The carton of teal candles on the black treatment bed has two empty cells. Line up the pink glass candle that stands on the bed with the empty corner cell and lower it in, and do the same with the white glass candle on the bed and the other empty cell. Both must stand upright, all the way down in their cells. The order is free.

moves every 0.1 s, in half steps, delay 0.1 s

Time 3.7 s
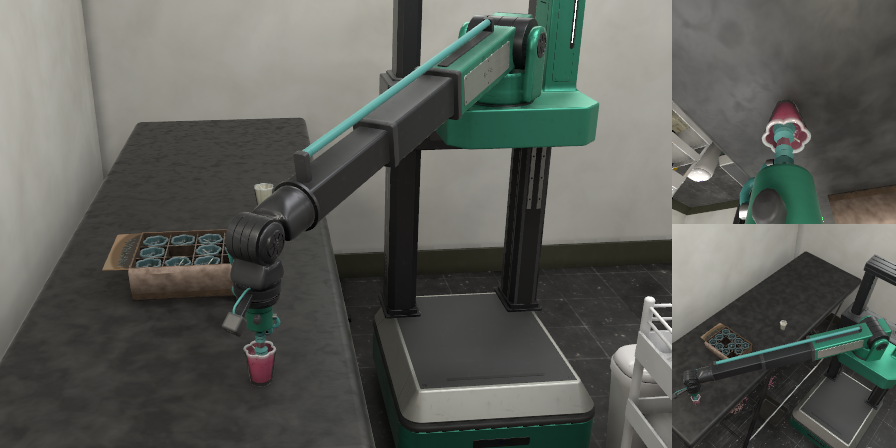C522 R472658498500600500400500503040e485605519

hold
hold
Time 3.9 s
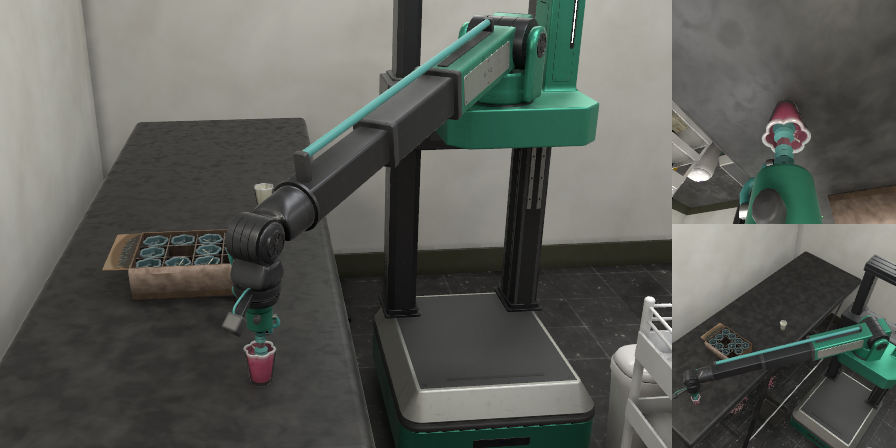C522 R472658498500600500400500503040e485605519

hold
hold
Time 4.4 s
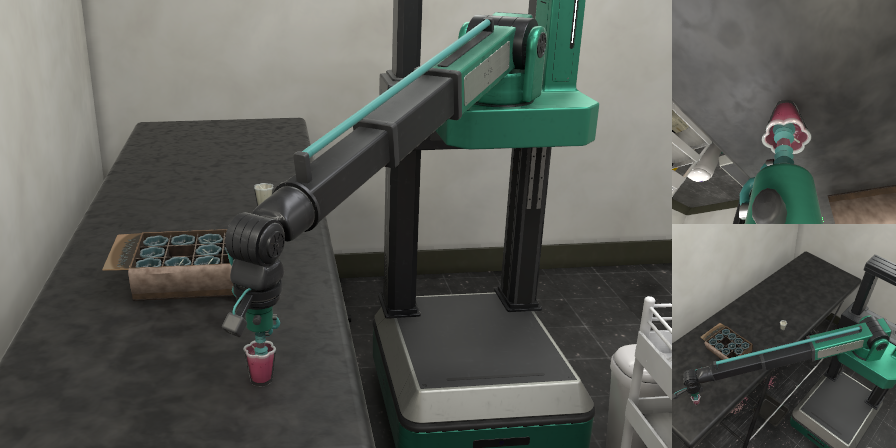C522 R472658498500600500400500503000e485605519

R500462500
R499436506
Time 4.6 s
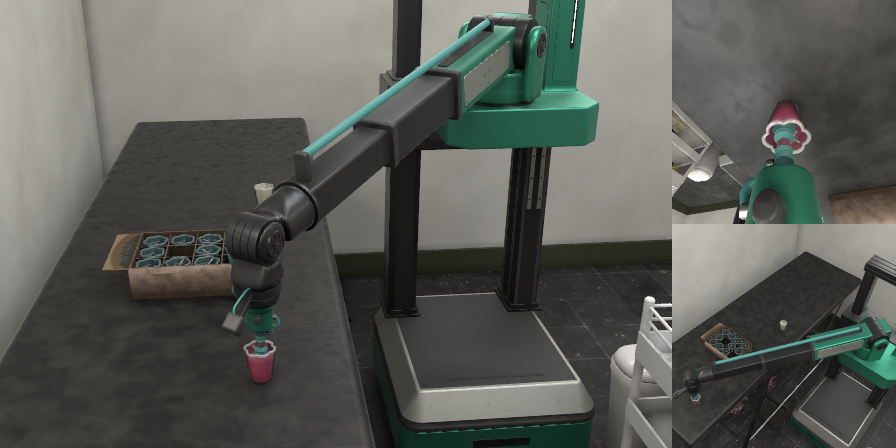C522 R472657498500600500400500503000e485604519

R496418517
R492412535
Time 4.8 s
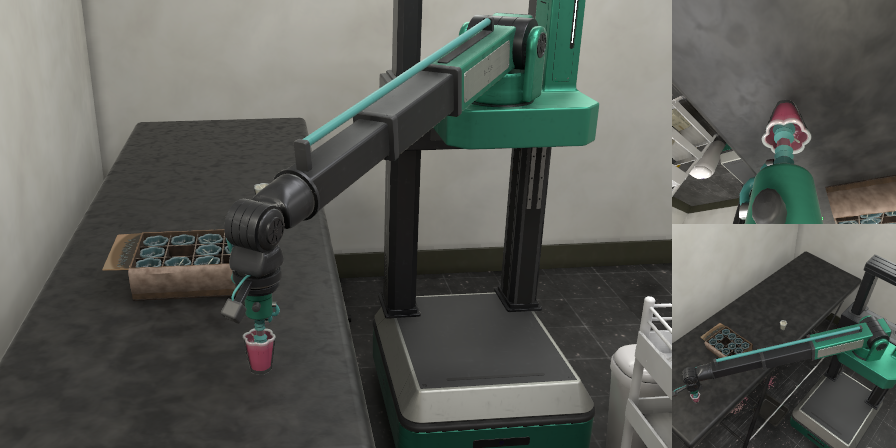C522 R472651499500600500400500503000e485599519

R488418556
R483436580
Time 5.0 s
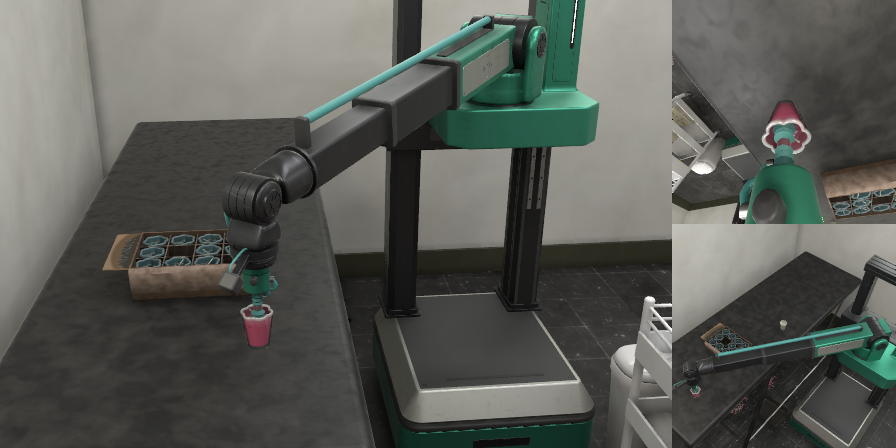C522 R471641502500600500400500503000e484591523

R477458599
R476482607
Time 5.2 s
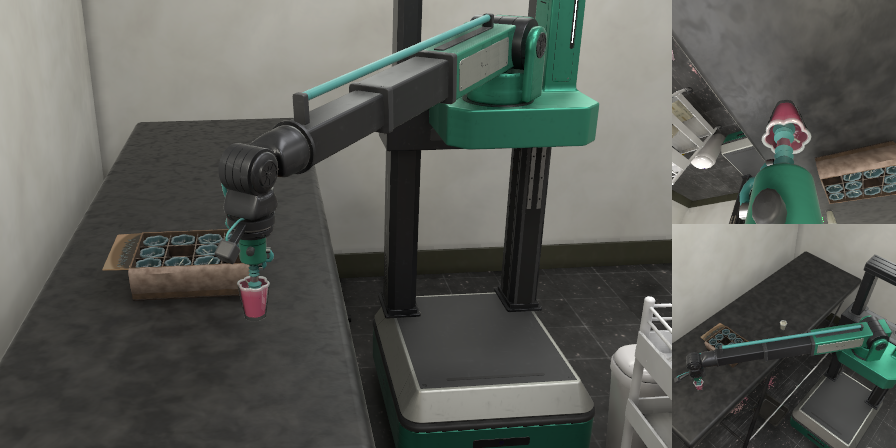C522 R469634510500600500400500503000e483584530

R474494612
R476498609
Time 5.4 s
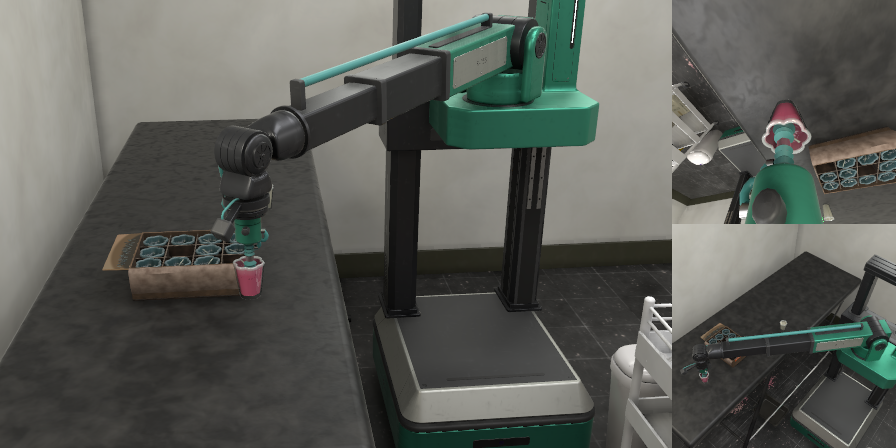C522 R466632521500600500400500503000e481582541

R476500609
R474500612
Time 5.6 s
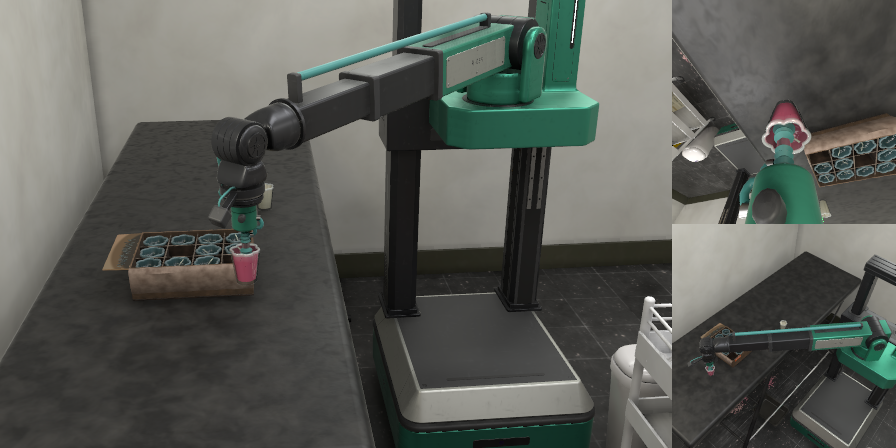C522 R463631533500600500400500503000e479582552

R474500612
R476500609
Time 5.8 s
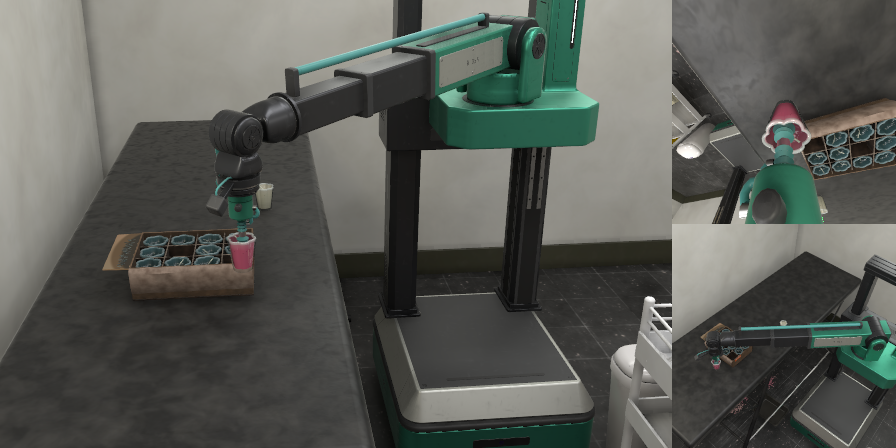C522 R461632545500600500400500503000e477582563

R476502607
R478512597
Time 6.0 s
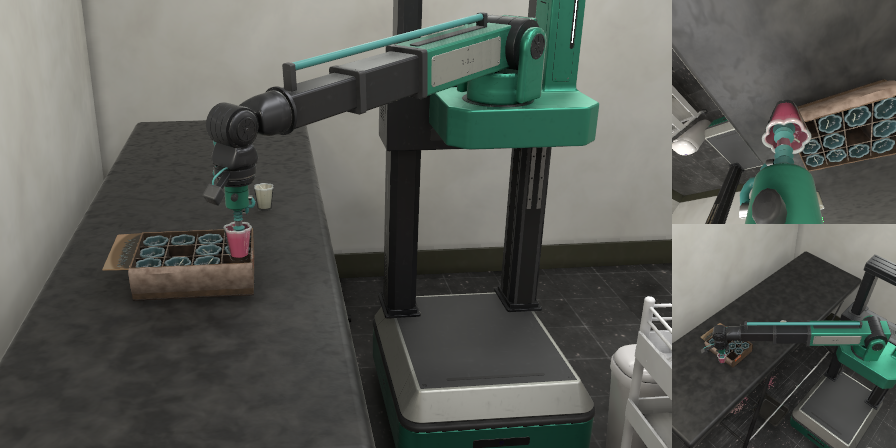C522 R458632557500600500400500503000e475582574

R481520585
R488526556
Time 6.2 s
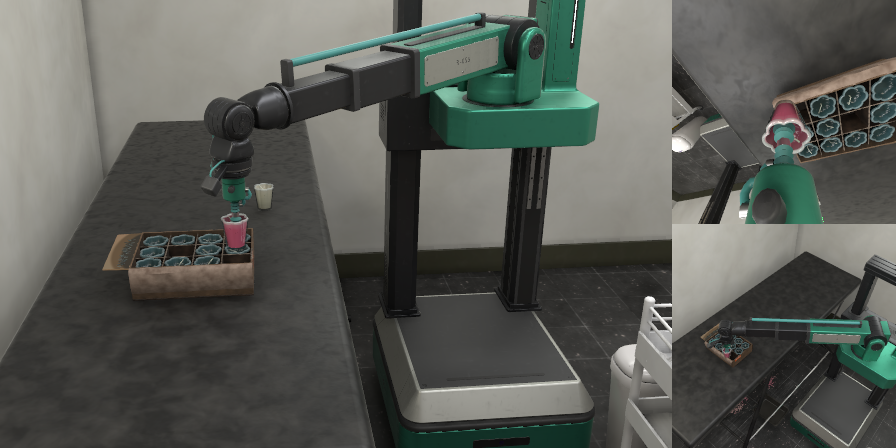C522 R455633567500600500400500503000e474583584

R493526527
R497516508
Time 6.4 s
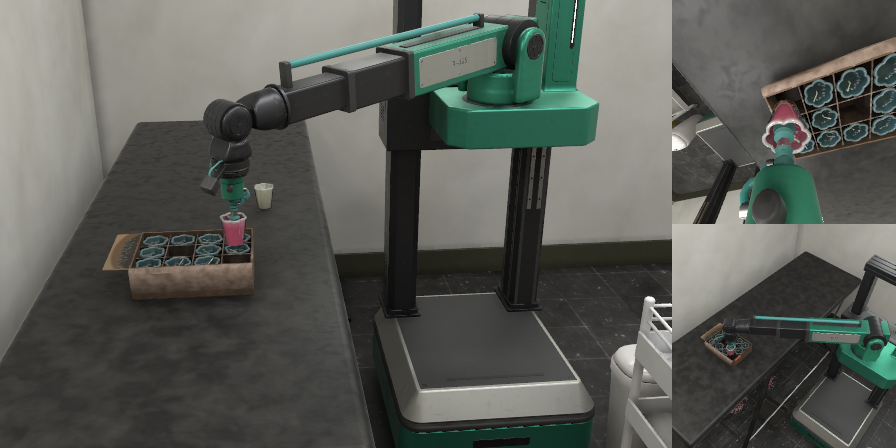C522 R454635574500600500400500503000e473585590

hold
hold
